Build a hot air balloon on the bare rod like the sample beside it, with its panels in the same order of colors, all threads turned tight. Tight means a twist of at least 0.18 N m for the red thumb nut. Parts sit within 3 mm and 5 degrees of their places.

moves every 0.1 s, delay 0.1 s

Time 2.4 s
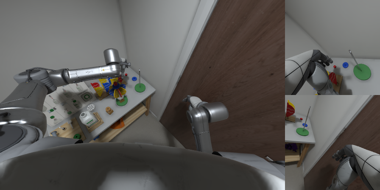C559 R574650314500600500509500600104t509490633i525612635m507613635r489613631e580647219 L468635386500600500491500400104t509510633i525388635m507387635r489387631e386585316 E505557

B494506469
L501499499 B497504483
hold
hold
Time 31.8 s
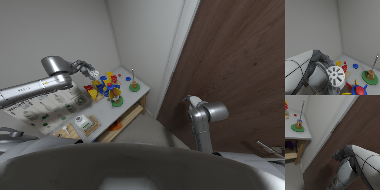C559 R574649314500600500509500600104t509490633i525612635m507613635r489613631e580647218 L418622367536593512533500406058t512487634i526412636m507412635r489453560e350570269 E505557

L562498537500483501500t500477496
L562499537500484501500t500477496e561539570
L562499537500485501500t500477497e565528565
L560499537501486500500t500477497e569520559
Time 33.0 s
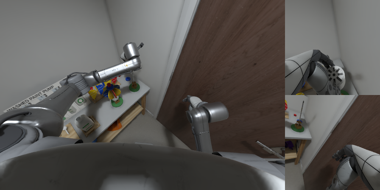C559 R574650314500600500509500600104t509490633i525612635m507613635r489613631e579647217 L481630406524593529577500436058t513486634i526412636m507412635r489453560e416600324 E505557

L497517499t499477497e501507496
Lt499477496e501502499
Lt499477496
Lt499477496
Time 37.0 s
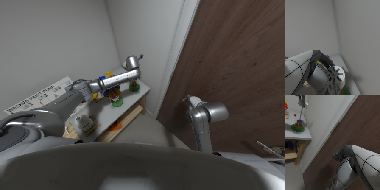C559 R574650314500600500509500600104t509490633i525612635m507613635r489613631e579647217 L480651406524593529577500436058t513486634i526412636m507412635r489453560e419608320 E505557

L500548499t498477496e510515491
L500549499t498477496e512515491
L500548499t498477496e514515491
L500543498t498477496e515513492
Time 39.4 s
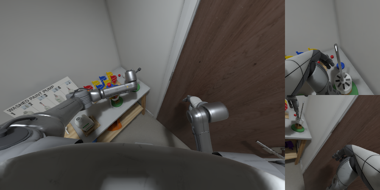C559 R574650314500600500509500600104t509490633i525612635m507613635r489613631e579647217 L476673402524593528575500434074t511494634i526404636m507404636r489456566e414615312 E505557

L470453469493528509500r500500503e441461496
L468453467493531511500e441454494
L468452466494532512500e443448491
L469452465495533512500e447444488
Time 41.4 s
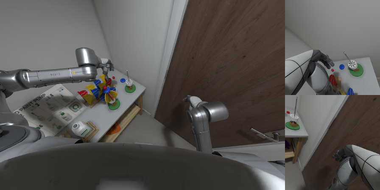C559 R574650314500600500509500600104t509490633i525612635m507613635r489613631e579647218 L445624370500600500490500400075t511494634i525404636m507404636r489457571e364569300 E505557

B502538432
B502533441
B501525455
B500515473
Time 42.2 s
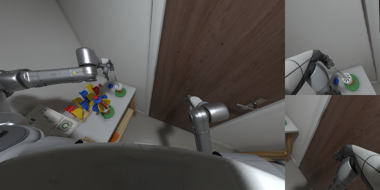C559 R575649314500600500509500600104t509490633i525612635m507613635r489613631e580647217 L446624369500600500490500401075t511494634i525404636m507404636r489457571e365569300 E505557

hold
E501500
L500499499 E514499
E542496
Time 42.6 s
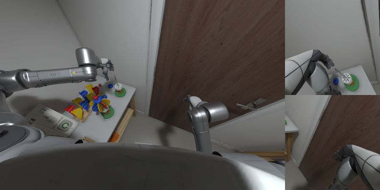C559 R574649314500600500509500600104t509490633i525612635m507613635r489613631e579647217 L446624370500600500490500401075t511494634i525404636m507404636r489457571e365569300 E505557

E576493
E606490
E620489
E614490
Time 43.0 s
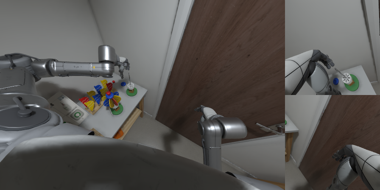C557 R592650294500600500533500594104t509490633i525612635m507613635r489613631e573647199 L480624378500600500467500406075t511494634i525404636m507404636r489457571e385569330 E518556

E588492
hold
hold
L500499498
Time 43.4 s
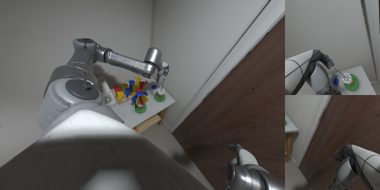C555 R609651252500600500568500574104t509490633i525612635m507613635r489613631e555648172 L540625374500600500432500427075t511494634i525404636m507404636r489457571e433570367 E542554

hold
hold
hold
hold
L493508507501496501500t500497500i500501500m500503500
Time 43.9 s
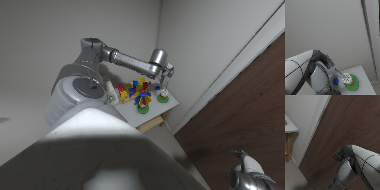C555 R609651249500600500570500572104t509490633i525612635m507613635r489613631e553648170 L544625372500600500430500429075t511494634i525404636m507404636r489457571e437570369 E543554

L486518518501490502500t501494500i500505500m500506500
L477529530502481503500t501491500i500508500m500509500
L471534538503473504500t502489500i500511500m500511500
L467537543503466507500t502489500i500511500m500511500
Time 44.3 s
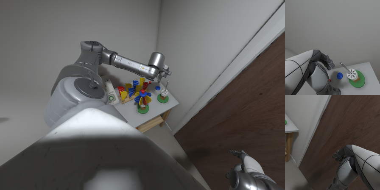C555 R609651249500600500570500572104t509490633i525612635m507613635r489613631e553648170 L539632380498600501440500420064t512489634i525408636m507409636r489457571e435573368 E543554

L467536545503462508500t502490500i500511500m500511500e516521499
L467535546503461509500t501491501i500511500m500511500e521520500
L467535546502462509500t501491501i500511500m500511500e525521500
L470533541501466508500t501491500i500506500m500506500e525520499
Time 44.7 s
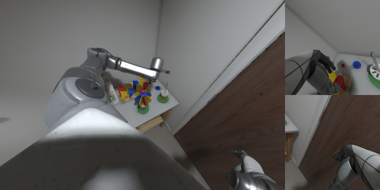C555 R609651249500600500570500572104t509490633i525612635m507613635r489613631e553648170 L523649401486599499493498400035t514476634i525424636m507425636r489457571e440581367 E543554

L474531535500471507500t501496500i500506500m500505500
L482534524500477505500t501496500
L489540514500481504500t500496499i500504499m499503499
L495540506500488503500t500499500i500502500m500501500
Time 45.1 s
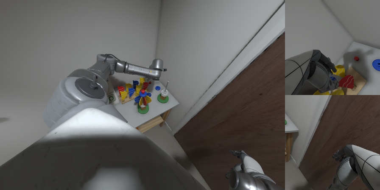C555 R609651249500600500570500572104t509490633i525612635m507613635r489613631e553648170 L514663414480598491532498405022t515469635i525431636m507431636r489457571e449590365 E543554

L499535501t500499500
L501528499501499501500e513513495
L500523498
L500513498
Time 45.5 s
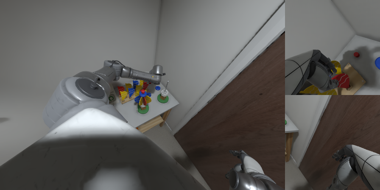C555 R609651249500600500570500572104t509490633i525612635m507613635r489613631e552648170 L513676415478597489539499408019t516467635i525432636m507432636r489457571e456598363 E543554

hold
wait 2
L500499499
Lt501493500i500504500m499504500
Lt501492499i500505499m499506498
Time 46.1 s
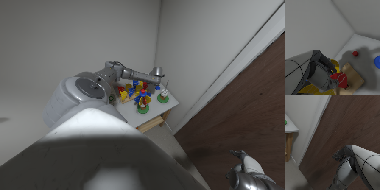C555 R609651249500600500570500572104t509490633i525612635m507613635r489613631e553648170 L513680415478597490539499408019t516467635i525432636m507432636r489457571e457599362 E543554

Lt502491499i500506499
Lt502491499i499506499m500506498
Li499505499m500505499
Lt501495499i499506498m500505499
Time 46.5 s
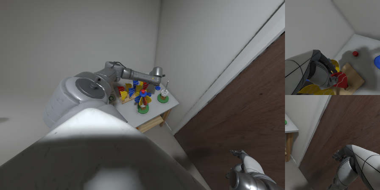C555 R609651249500600500570500572104t509490633i525612635m507613635r489613631e553648170 L513680415478597490539499408003t517458634i525438635m506438634r489457571e457599362 E543554

Lt501492497i499507497m500505498
Lt502491496i499507497m500506497
Lt502489496i499507497m500506497
Lt503486495i499507497m499506497
Lm499506497
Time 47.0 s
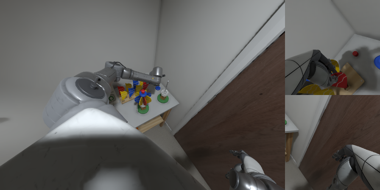C555 R609651249500600500570500572104t509490633i525612635m507613635r489613631e553648170 L513680415478597490539499408000t517457634i525440634m507441633r489457571e457599362 E543554

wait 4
L501498498
hold
hold
hold
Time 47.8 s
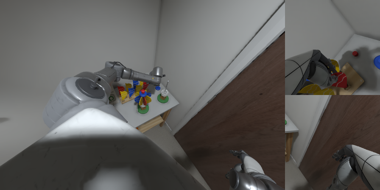C555 R609651249500600500570500572104t509490633i525612635m507613635r489613631e553648170 L513680415478597490539499408000t517456634i525440634m506442633r489457571e457599362 E543554

L500488499
L500476499
L500465497500501499500
L500461493500503500500
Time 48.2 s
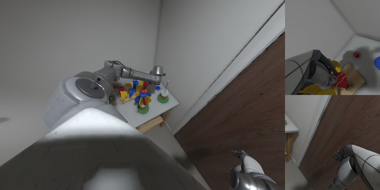C555 R609651249500600500570500572104t509490633i525612635m507613635r489613631e553648170 L514675415478597490539499408000t517456634i525440634m506442633r489457571e456597363 E543554

L502462481500507500500e484480507
L505466467500511500500
L510473452500515500500
L518479443499518500500
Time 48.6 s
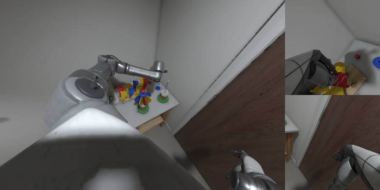C555 R609651248500600500570500572104t509490633i525612635m507613635r489613631e553648170 L514661408478597493530500405000t517456634i525440634m506442633r489457571e449590365 E543554

L531481442499521500500
L543479447499523500500e520501503
L553478454499524499500e531499505
L559477461499525499500e538497506
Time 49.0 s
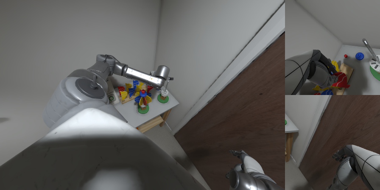C555 R609651249500600500570500572104t509490633i525612635m507613635r489613631e553648170 L526652387477597499502500400000t517456634i525440634m506442633r489457571e449590366 E543554

L562478468499525499500e543496505
L564477476499525499500e545493504
L564479489500523499500e543490503
L561483501500520499500e540489502
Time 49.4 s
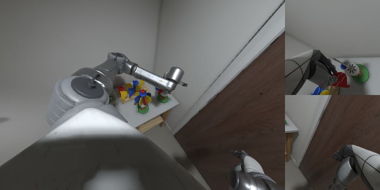C555 R609651249500600500570500572104t509490633i525612635m507613635r489613631e553648170 L546645375479598506472499404000t517456634i525440634m506442633r489457571e465588367 E543554

L549492513499515499500e531491500
L535501519499511499500e520495499
R499499499 L515513519500508498500e504501499
L498523516500506498500
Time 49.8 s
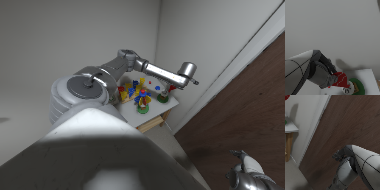C555 R609651249500600500570500572104t509490633i525612635m507613635r489613631e552648170 L570640377481598510447498415000t517456634i525440634m506442633r489457571e478585368 E543554

L488526513
L486522509
L491513504
hold
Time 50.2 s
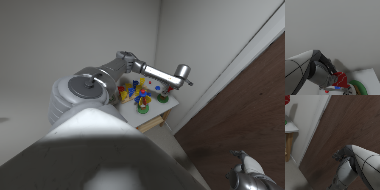C555 R609650248500600500570500572104t509490633i525612635m507613635r489613631e553648170 L569649383482598511443499418000t517456634i525440634m506442633r489457571e475587367 E543554

hold
hold
L499500499501500501500
L498502499502500502500
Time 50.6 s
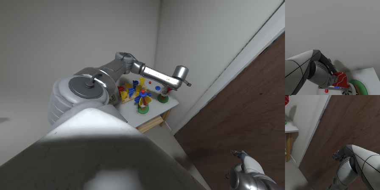C555 R609651249500600500570500572104t509490633i525612635m507613635r489613631e552648170 L568651383483598511443499418000t517456634i525440634m506442633r489457571e473588367 E543554

L499504499
L499504499
L499505499
L499507499
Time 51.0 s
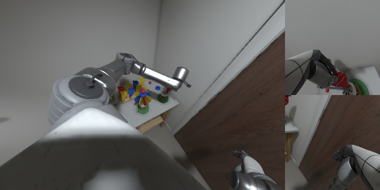C555 R609651248500600500570500572104t509490633i525612635m507613635r489613631e552648170 L568652383481597513443500418000t517456634i525440634m506442633r489457571e474589366 E543554

L499510499
L499511499
L499510499
L499508500
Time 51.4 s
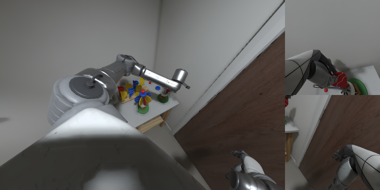C555 R609651248500600500570500572104t509490633i525612635m507613635r489613631e552648170 L567656383481597513443499418000t517456634i525440634m506442633r489457571e474591366 E543554

L500505499
L500503499
hold
hold
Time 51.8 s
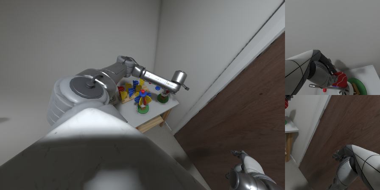C555 R609651248500600500570500572104t509490633i525612635m507613635r489613631e552648170 L567659383481597513443500418000t517456634i525440634m506442633r489457571e475593365 E543554

hold
Lt500498499i499503499m500502499
L499498499t500499500i500501500m500501500
L500496499t500501500i500499500m500499500
L500494499
L501488498i500499500m500499500e503492503
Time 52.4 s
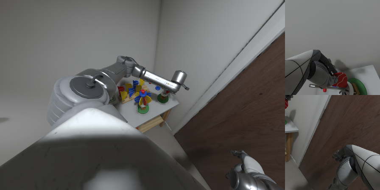C555 R609651248500600500570500572104t509490633i525612635m507613635r489613631e552648170 L568659383481597513443500418002t517458634i525439635m506441634r489457571e475593365 E543554

L502480497t500501500i500498500m500498500
L504468496500499500500t499505500i500495500m500495500
L502462497500497501500t499508500i500493501m500493501
L497463501500495501500
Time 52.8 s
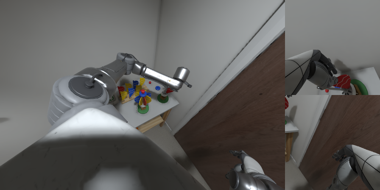C555 R609651248500600500570500572104t509490633i525612635m507613635r489613631e552648170 L569649382481597513444500417008t517461634i525436634m506437633r489457571e475589366 E543554

L489471507500494501500i500498500m501497501
L476483517501491502500e488487506
L464492526501488502500i501500500m501499501e480488506
L452499534501484503500
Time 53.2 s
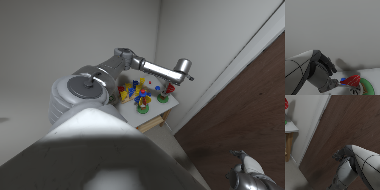C555 R609651249500600500570500572104t509490633i525612635m507613635r489613631e552648170 L562640387478597511453500412017t516466634i525433635m507433635r489457571e473583369 E543554

L445499539501481503500
L443499541500478503500
L443500541500477503500e476492501
L443502541500476504500e481492501
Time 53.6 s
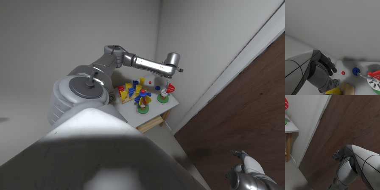C555 R609650248500600500570500572104t509490633i525612635m507613635r489613631e553648170 L541639403473596504479498402018t516466634i526432635m507432635r489457571e461580370 E543554

L443505541501476504500e483494500
L445511539500477504500
L448519537500478504500
L457531530500481504500
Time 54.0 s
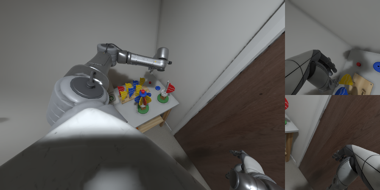C555 R609651249500600500570500572104t509490633i525612635m507613635r489613631e553648170 L518643420468595494512497401018t516466634i526432635m507432635r489457571e453578370 E543554

L468542522500483503500
L479552514500486502500e519526493
L488555509500488502500e526527491
L494549504501493501500
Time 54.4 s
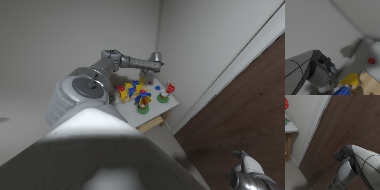C555 R609651248500600500570500572104t509490633i525612635m507613635r489613631e553648170 L506661429467593484535497406018t516466634i526432635m507432635r489457571e456585368 E543554

L499539500501497501500
L500530498
L501524497
L501514497
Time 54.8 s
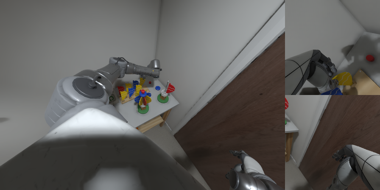C555 R609651248500600500570500572104t509490633i525612635m507613635r489613631e552648170 L504677430467593483540497408018t516466634i526432635m507432635r489457571e464594365 E543554

hold
hold
hold
Lt501494500i500503500m499505499
hold
